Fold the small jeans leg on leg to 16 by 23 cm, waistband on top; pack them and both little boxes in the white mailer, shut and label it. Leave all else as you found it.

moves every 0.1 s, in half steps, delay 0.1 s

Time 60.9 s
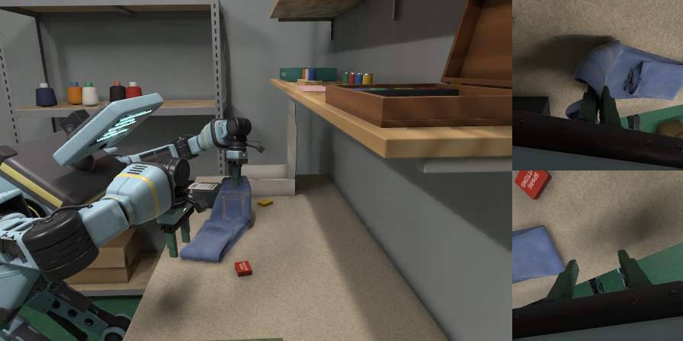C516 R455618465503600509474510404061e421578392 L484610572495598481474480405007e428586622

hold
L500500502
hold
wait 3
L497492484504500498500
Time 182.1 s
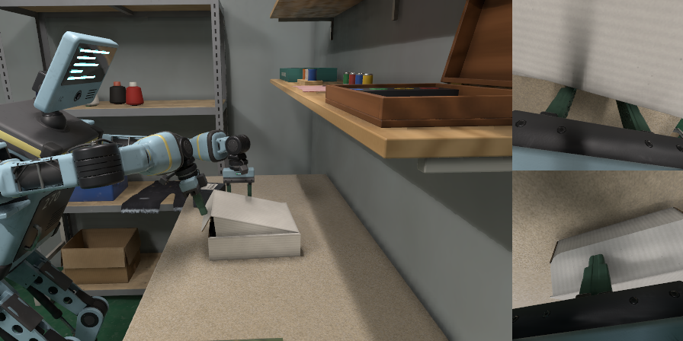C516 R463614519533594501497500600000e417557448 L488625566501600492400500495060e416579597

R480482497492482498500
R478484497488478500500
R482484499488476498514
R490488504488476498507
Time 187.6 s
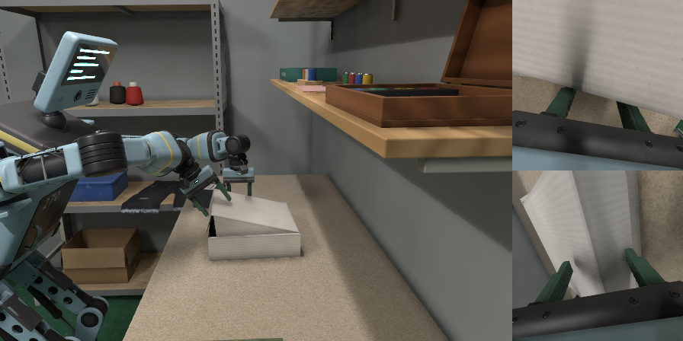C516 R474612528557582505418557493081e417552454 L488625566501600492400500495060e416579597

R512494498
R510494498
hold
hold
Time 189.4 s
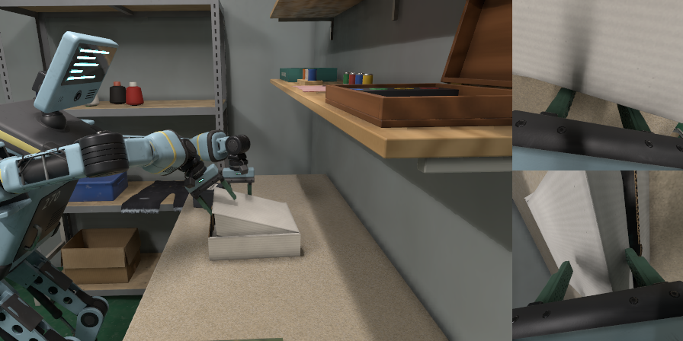C516 R478611528557582505418557493081e417553456 L488625566501600492400500495060e416579597

R502514498
R500516500500500498495
R498518500
R498518500500500500497
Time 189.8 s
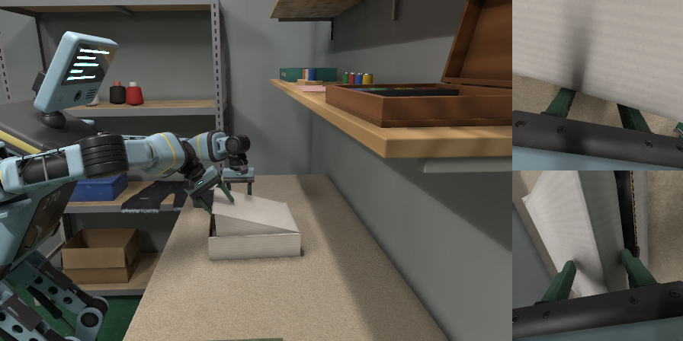C516 R477613527557582505418557493069e417554455 L488625566501600492400500495060e416579597

R498518498e500498502
R498516498e500500500
R500510500500500500497e500500500
R502508500e500500500
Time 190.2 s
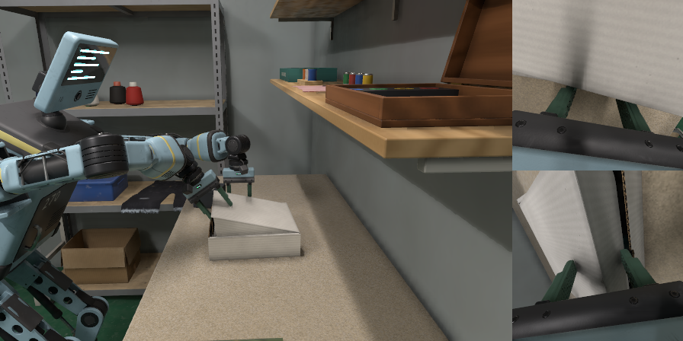C516 R476616527557582505418557493067e417554455 L488625566501600492400500495060e416579597

Re500500500
hold
hold
hold
R502504500500500506504
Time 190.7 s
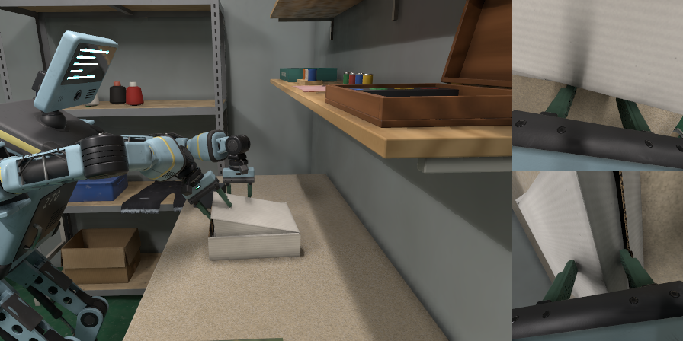C516 R475617527557582505419558493065e417554455 L488625566501600492400500495060e416579597

R498504500498500512509
R496504500497500516500
R498502502499500518505 L500520500
R494500502499500520500 L500514500
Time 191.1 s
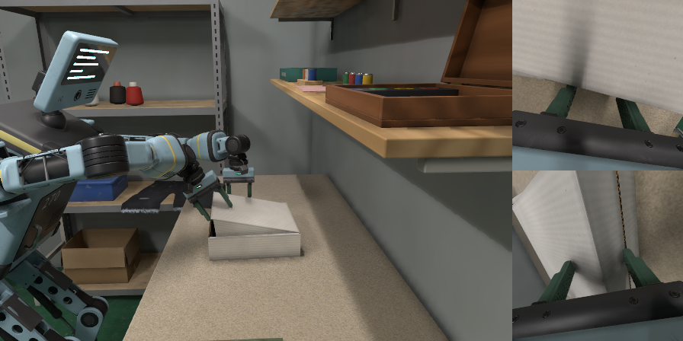C516 R475617527551586504415551492074e417554456 L488625566501600492400500495060e416579597

R494500500497500522500 L500508500
R494504500497500522500 L500496502
R494512500497500520500 L500484504502500498503
R494520500497498518500 L502470508508500490503
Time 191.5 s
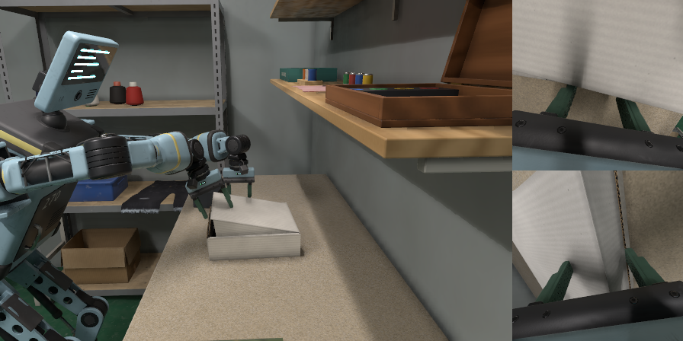C516 R474616527538593503408538492080e418555458 L487625566500600493400500495060e416579597

R494518500500498514500 L500464514515500484493
R496522500500500510500 L495462520511502482500e494488552
R496524500498500508500 L491464526505504484500
R498524500 L487470530500506486500
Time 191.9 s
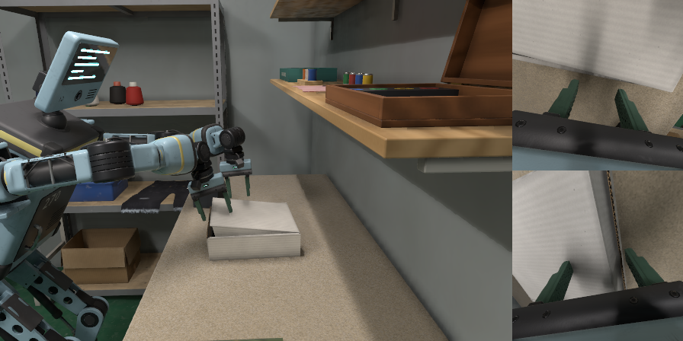C516 R472620527528596503404528491079e418558460 L487617569511599500401511496056e415577605

R498524500 L485474532499508484496
R498522500 L485480530500506486500
R498518500 L487486524500504492500
R498516500 L494494512500502496500
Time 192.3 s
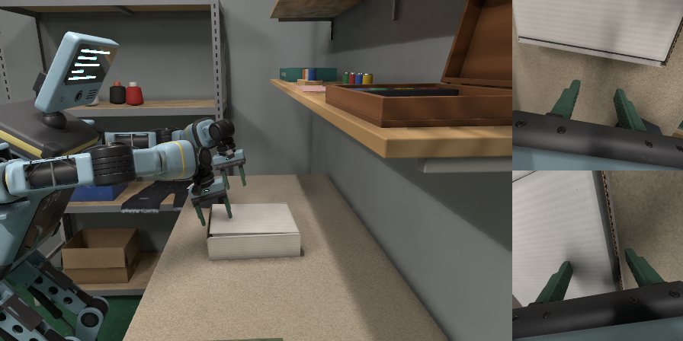C516 R472625527526597502404526491080e419561461 L484611576523597500403523500052e411577619

R500514500
R500510500
hold
hold
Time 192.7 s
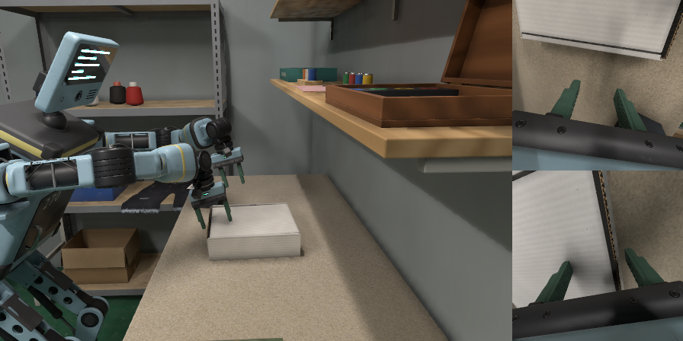C516 R472627527526597502404526491080e419562461 L483610577524597500403524501052e411577622

R502504500500500500496
R504504500500500500490
R504506500
R504508500500500502495
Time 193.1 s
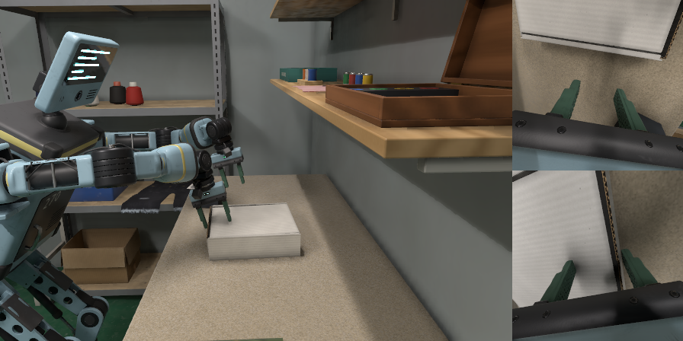C516 R473627527527596502404527491070e419562461 L483610577524597500403524501052e411577622

R506508500
R506508500500500504496
R508508500
R506508500500500502497
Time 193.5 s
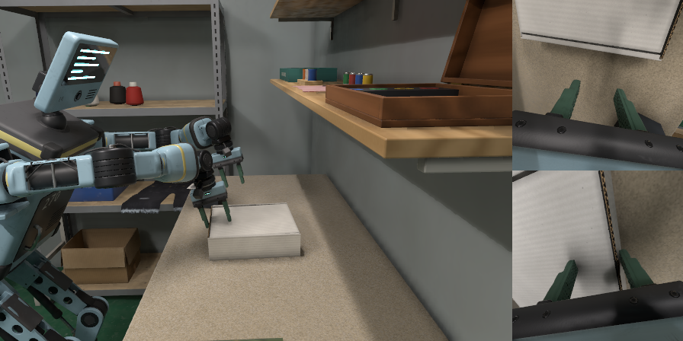C516 R473627527526596502404526491064e419562461 L483610577524597500403524501052e411577622

R508508500
hold
hold
hold
hold
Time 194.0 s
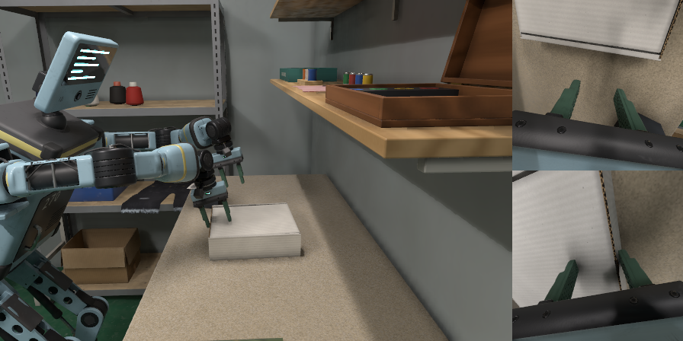C516 R474627527526596502404526491062e419562462 L483610577524597500403524501052e411577622

R502508500500500502506 L491494522498502494503
R498506500500500500513 L481486545498504486497
R494502500 L474484555499506484500
R492494500 L470484551499506484494
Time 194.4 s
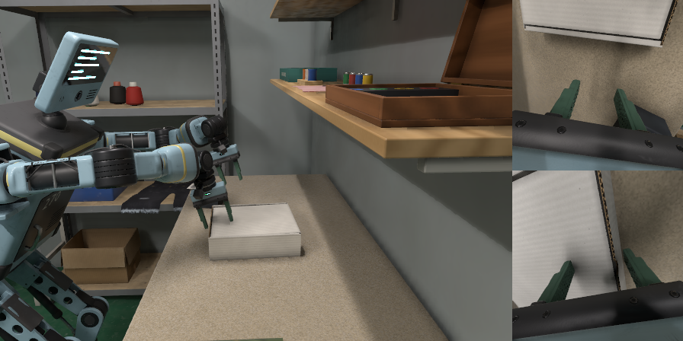C516 R473627527527596502404527491075e419562461 L480608584531595499405531503049e407578629

R494480498 L468486549499506484500
R498466498 L468486551499506482500
R500460500500500496500 L466488553499506480500e442502568
R502460500500500494495 L462494553499506480497
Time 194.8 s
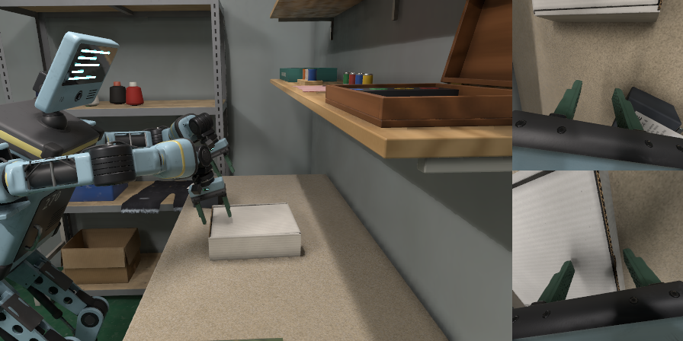C516 R472622527527596503404527491075e419560460 L473605595544590496411544507047e397580644

R502464498500500494500 L458496555497504478500
R504468494500500494489 L456498555497504476500
R505470484 L450500558497504474500
R505474470500500498482 L446504560495504472496
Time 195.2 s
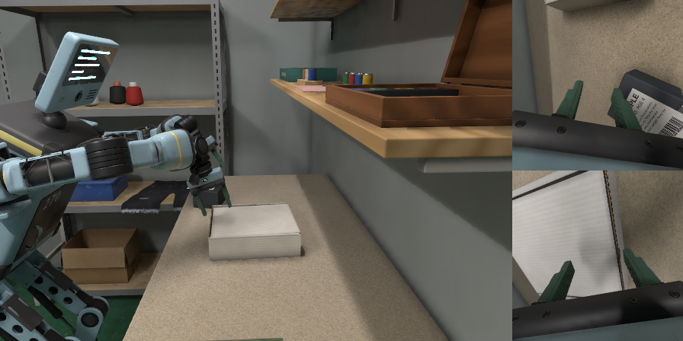C516 R473614526531595503405531491075e418556459 L464604607559580493420560509044e380581659

R505478454500500496500e491482460 L442504558495504472500
R506480444500500496481e488482450 L440504554495504472500
R506484440e488488450 L442506546495504470500
R506488442500500498496 L445510536497502470496
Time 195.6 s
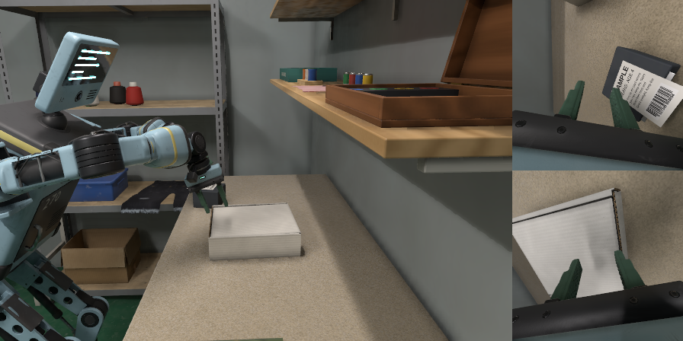C516 R474609515534594503406534491051e416552450 L451605620575565489436576509040e353578672

R506494444500498500500 L449512522497502472500
R506496448500494500496 L452512508495504472500
R503498456500494500500 L456516499495502476500e438478500
R501498462500494500500 L460520495497502480500
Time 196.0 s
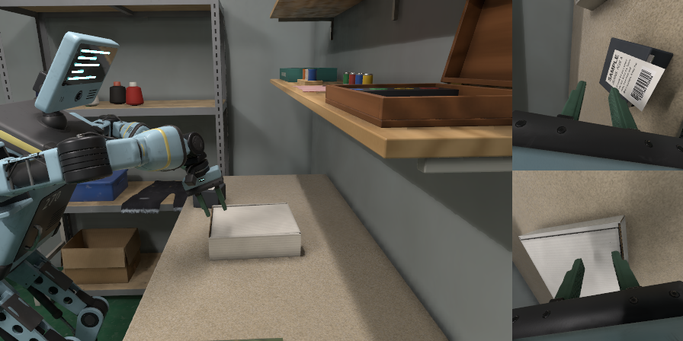C516 R475608504534594504407534489043e413551439 L440607624587546485454589508036e331569674

R501498464500494500496 L466522495497500480500
R503498464500494500500 L466526495497500480503
R503498464500494500497 L468528493497500480497
R501498462500494500500 L470530495497500480500e484524497
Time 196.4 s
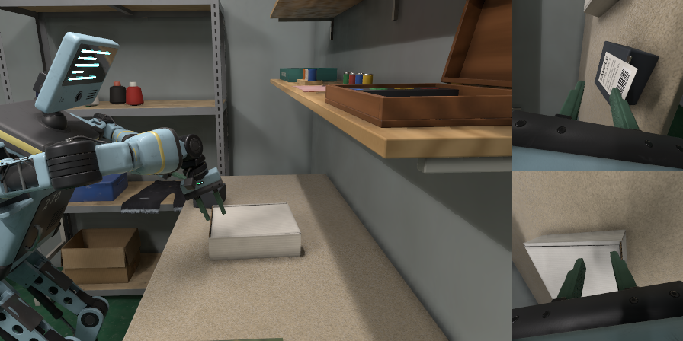C516 R475607495534594506407535484036e410552432 L431613622593532484468595505037e323568674

R499498460500496500497 L474532495497500478500e492528500
R499498460500496502500 L482532497497500478500
R501500460500494502500 L488530498497500478500
R501502462500494500500 L494526500497500480500
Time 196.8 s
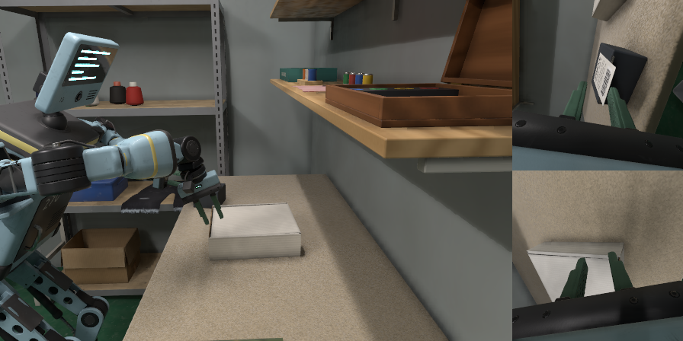C516 R475607487533594507408534481033e407553425 L426620622597516484484599502033e321573674

R499500464500494500500 L496526498497500480503
R499500474e490496486 L498518498498500486500
R500500490500500500503 L500508500500500494494
hold
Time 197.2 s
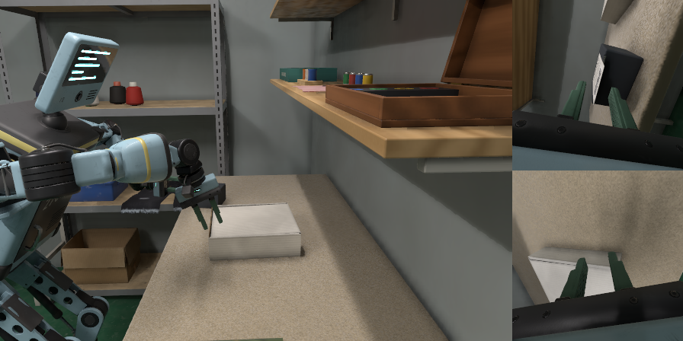C516 R475607480533594508409534478033e404554420 L426624621599504483496600500036e328576674

R500500500500500500497 L500500500
hold
hold
hold
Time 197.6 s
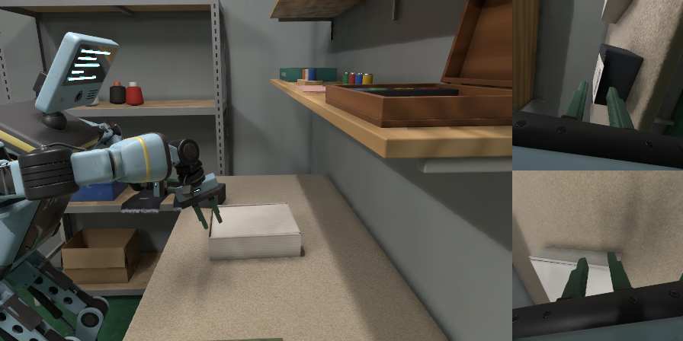C516 R475607480533594508409534478030e404553420 L426624621599503483497600501030e329576674

hold
hold
R498500500
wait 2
L508502500500502496503
L518504501498502494494
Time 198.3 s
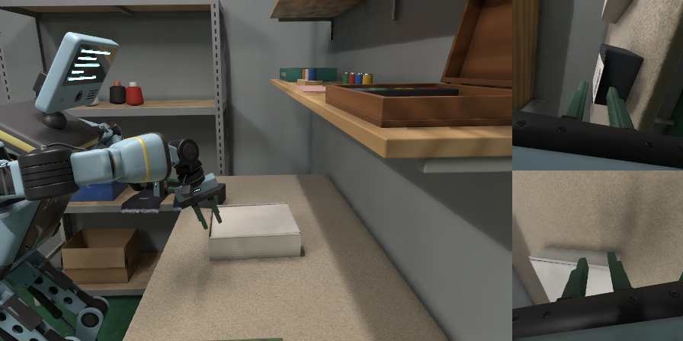C516 R475607480533594508409534478030e404553420 L426624621599503483497600501030e329576674

L526504499498502496500
L530504495500500498486
L530502495500500500500
L528500495500500500496
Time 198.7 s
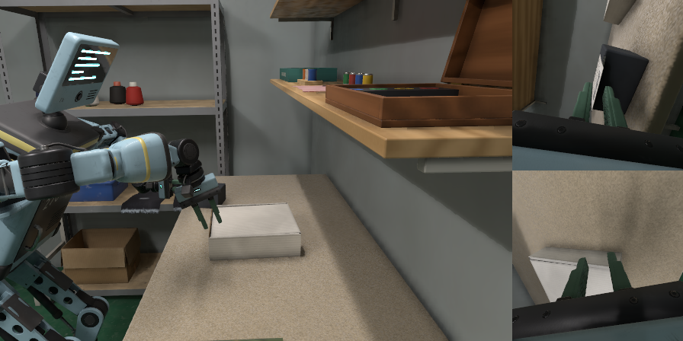C516 R475607480533594508409534478030e404553420 L432625621598500482500600500018e335578674

L522500495
L516502497
L508500498
hold
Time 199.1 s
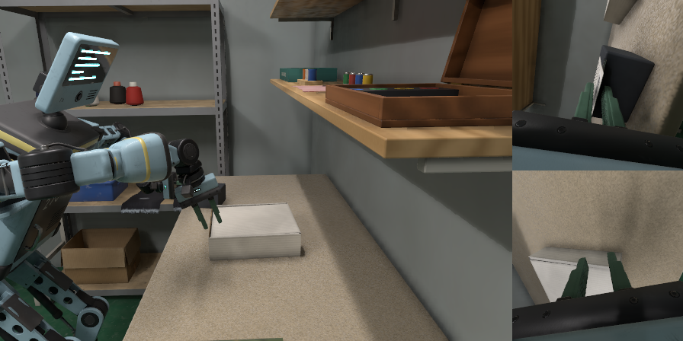C516 R475607480533594508409534478030e404553420 L436625620598500482500600500014e339579674

hold
hold
L500500500500500500494
hold
hold
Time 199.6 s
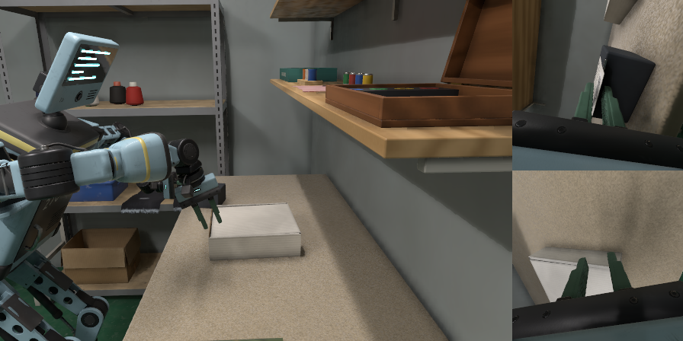C516 R475607480533594508409534478030e404553420 L436625620598500482500600500012e339579674

L500500500500500500497
hold
hold
hold
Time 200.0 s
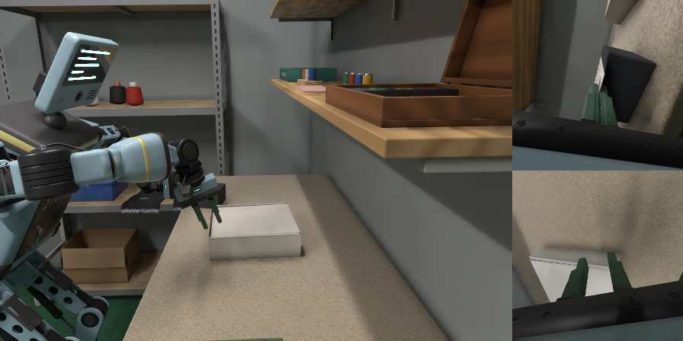C516 R475607480533594508409534478030e404553420 L436625620598500482500600500000e339579674

hold
L500502500500500504500
L500498500500500506500
L498494502502500508500
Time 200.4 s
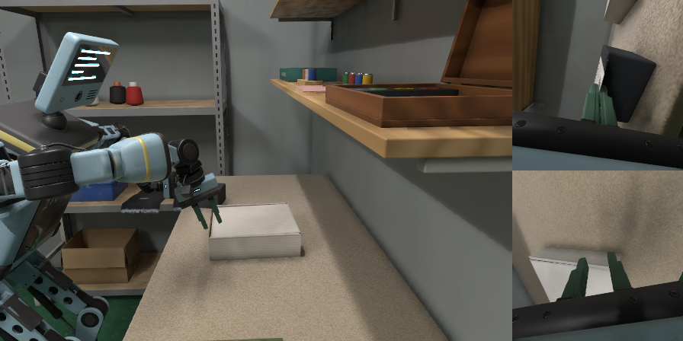C516 R475607480533594508409534478030e404553420 L436625620598501482499600500000e339579674

L496490502502500510500
L496486502502500512500
L494482502502500512500
L494480502502500510500
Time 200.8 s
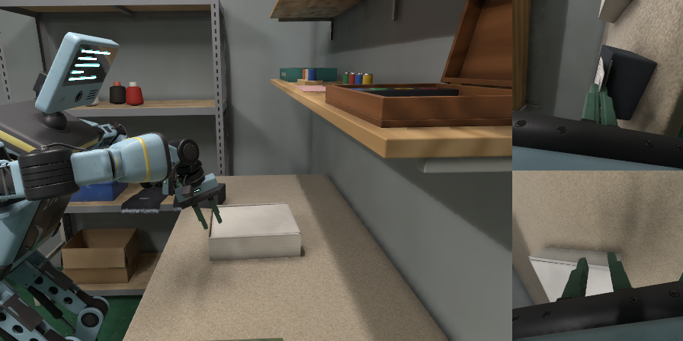C516 R475607480533594508409534478030e404554420 L436622620598509482491600502000e335577674

R500500500 L496480500502500510500
L498486500
hold
hold
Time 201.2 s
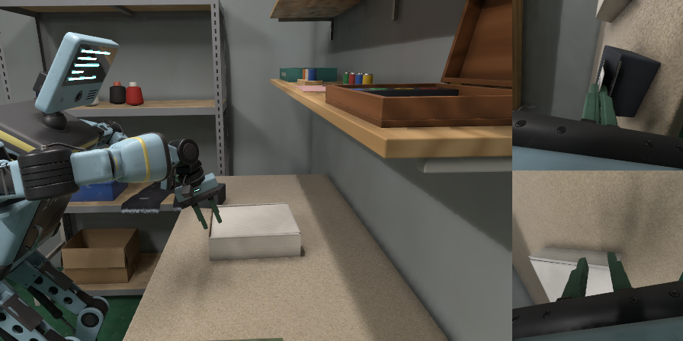C516 R475607480533594508409534478030e404553420 L435619620597515482485599503000e330575674

L506472498
L514446496
L522444493500500498500
L532454491
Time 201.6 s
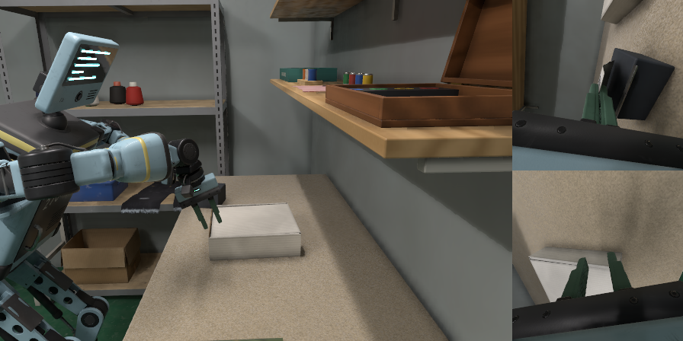C516 R475607480533594508409534478030e404553420 L437612620597515483486599502000e328575674

L546464485500498500500
L561468478500496500500
L569472470500494500500
L571478462500494500500e596502489
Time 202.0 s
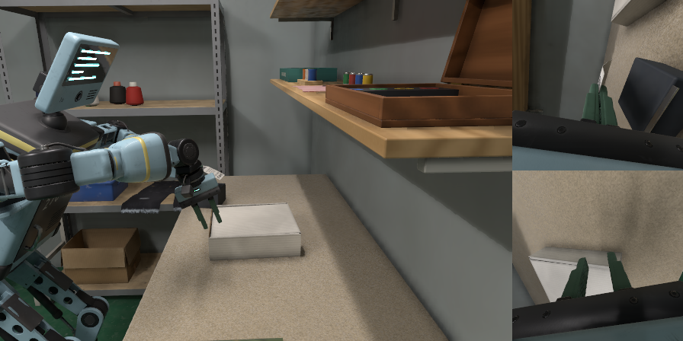C516 R475607480533594508409534478030e404553420 L448604616598514484486599502000e337575674

L564484454500494500500e597496483
L554488446502494502500
L548496438502494504500
L546496431500494506500
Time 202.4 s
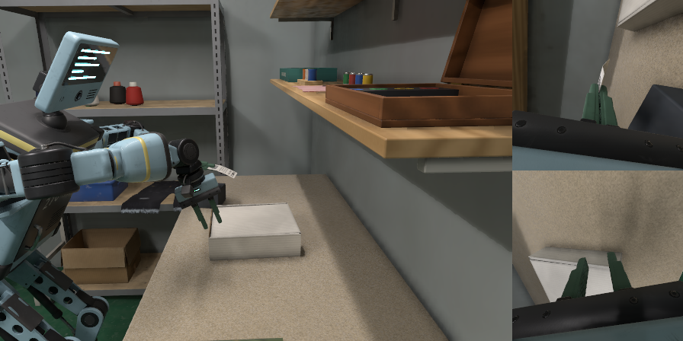C516 R475607480533594508409534478030e404553420 L462601605598516489485599502000e358576670

L545498423500492506500e602496451
L545498417500492506500e604492439
L543498413500492506500e598492433
L541500413502492506500e590496427
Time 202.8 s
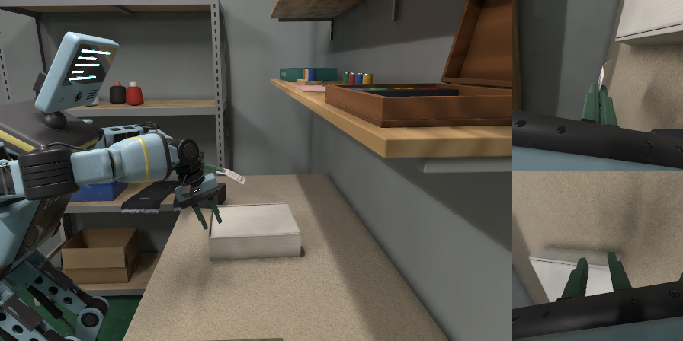C516 R475607480533594508409534478030e404553420 L472600587598520494480598501000e381575660

L535500415502492506500e583494421
L531500415500494508500
L527500417500494508500
L525504421500494508500
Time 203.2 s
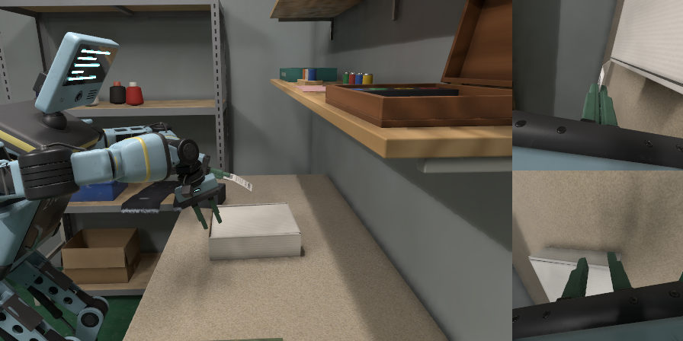C516 R475607480533594508409534478030e404553420 L480600568597525499475597500000e399574642

L520504425500494508500e547496419
L518504427500496508500e538494425
L516502428500496506500e532498427
L514504432500494506500e528502425
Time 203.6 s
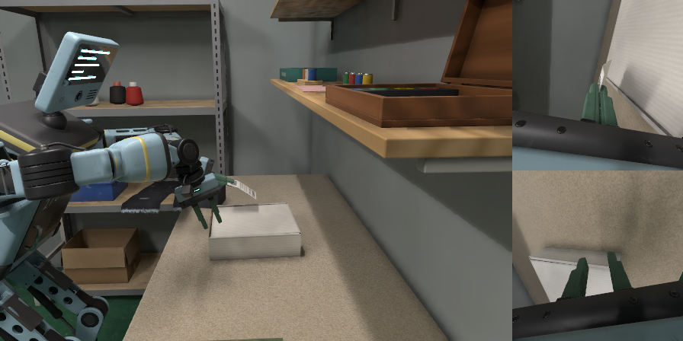C516 R475607480533594508409534478030e404553420 L484601552595531503469595499000e409573625

L512504434500496506500e522500431
L510506436500496506500
L508506438500496506500
L506506442500496506500
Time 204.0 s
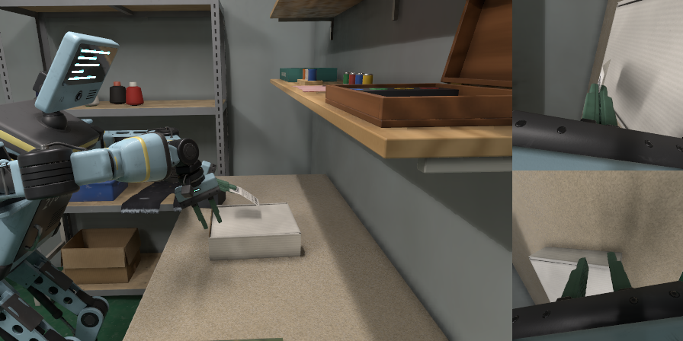C516 R475607480533594508409534478030e404553420 L487602537593535507465594497000e415574609

L505502464
hold
hold
hold
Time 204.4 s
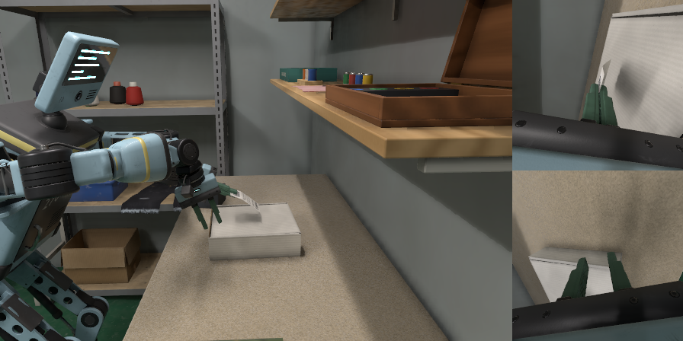C516 R475607480533594508409534478030e404553420 L488603531592537508463593497000e416575600

R512500506510502500497 L502506500
R522500513518506501494 L504512500
R525502519522508503500 L506516500
R527502523524506503496 L506518500
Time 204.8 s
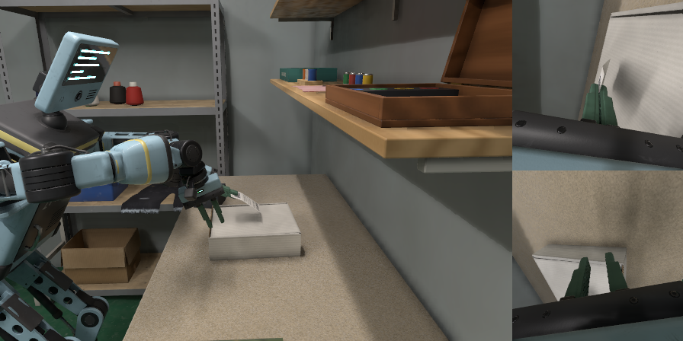C516 R478607482533593516408536483024e404555420 L488604531592537508463593497000e416575600

R527500523524506501500 L504518500
R527502523526508501496 L504518500
R529502527528508501500 L502520500
R529504531528508501496 L500522500e500504498
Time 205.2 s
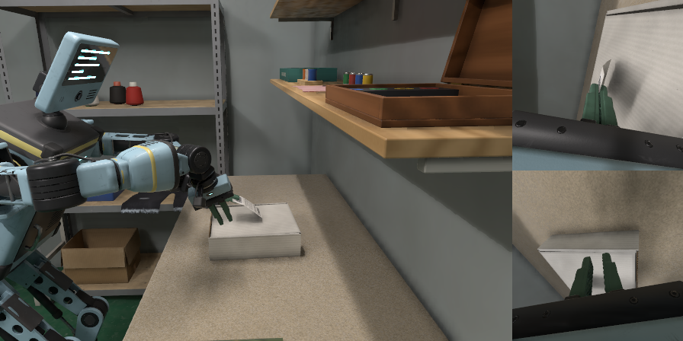C516 R484607487533589531407536496016e406559421 L489609531592537508463593497000e416578599

R529504533530510501500 L498522498
R529504535532510503497 L498520498
R529504535532508507500 L494522500
R527506537530504511500 L494522500
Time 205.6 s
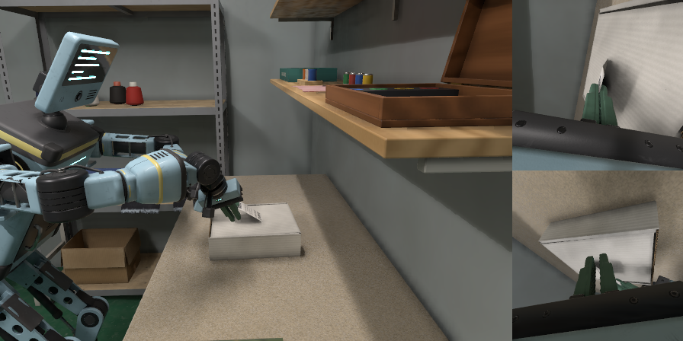C516 R490608495534580549406533510008e408566423 L489613531592537508463593497000e416580599

R525510541528502515500 L494520500
R523512541525500519500 L494520500
R519514543523498521500 L494518500
R515516544521498521492 L494516500
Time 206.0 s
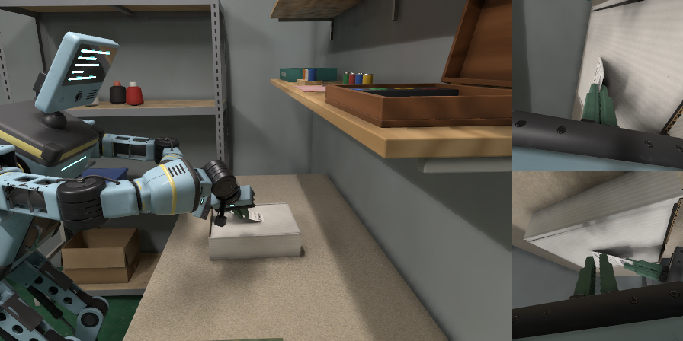C516 R496610503524572565403518516008e413573432 L487618531592537508463593497000e416582598

R513516546521500519500 L494514500
R512516548519500517500 L496514500
R510520550514500510500 L498508500
R506522552510500506500
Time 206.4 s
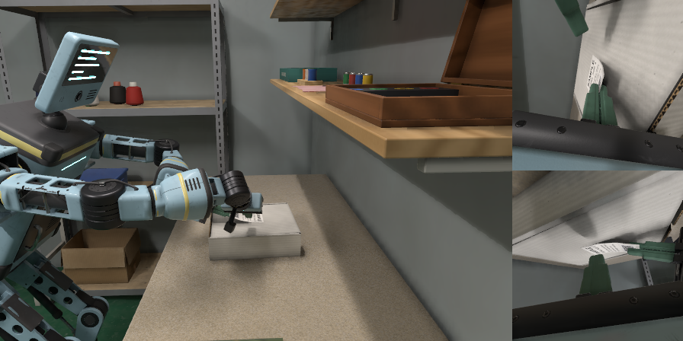C516 R499614514514564575401502517000e417579446 L486621531592537508463593497000e415584598

R504524556 L500500500
R502524558
R501516536
R502506510
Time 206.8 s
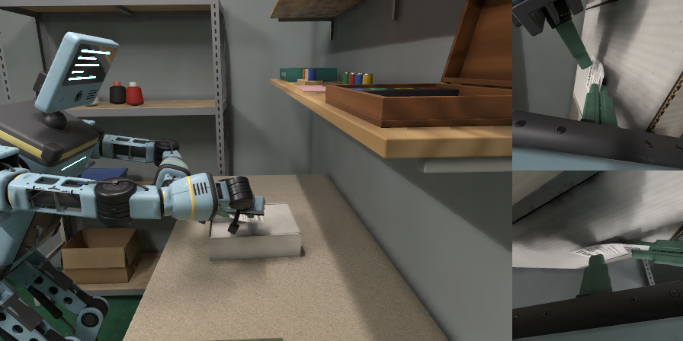C516 R500619526513562577401500517000e419582459 L486621531592537508463593497000e415585598

hold
R500500500
hold
R502508506
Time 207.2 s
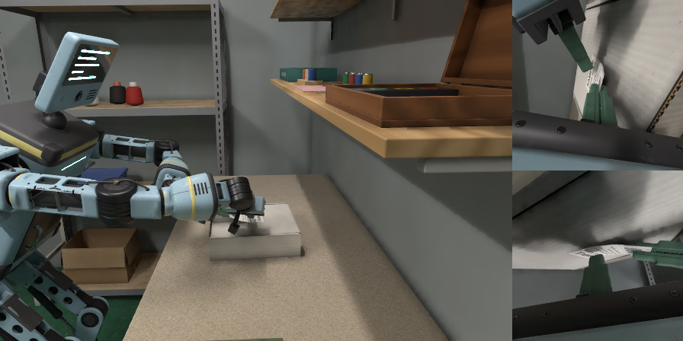C516 R500619526513562577401500517000e419583460 L486621531592537508463593497000e415585598

R504514510
R504516512
R502514508
R500510504
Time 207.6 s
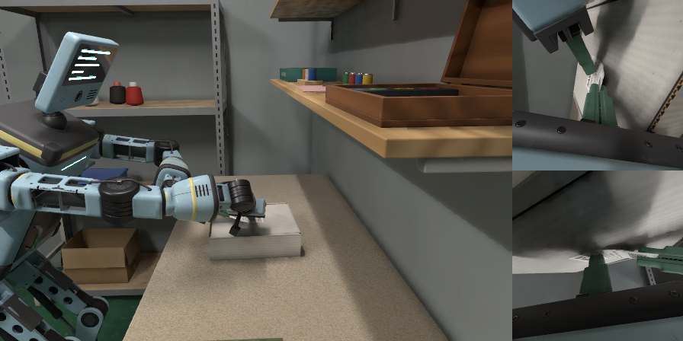C516 R501622528513562577401500517000e419583464 L486621531592537508463593497000e415585598

R500510504
hold
R500510504
hold
